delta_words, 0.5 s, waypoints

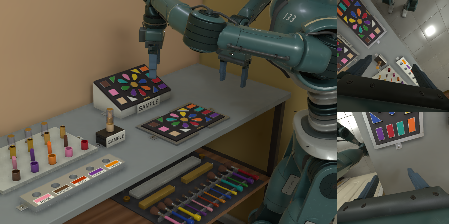R 258 722 1855, 0 100 0, -74 0 67, 80. L -21 547 1495, 0 100 0, -6 0 -100, 110. Base. Camera 1672, 1 42 91, 100 -3 0

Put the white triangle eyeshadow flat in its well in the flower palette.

done
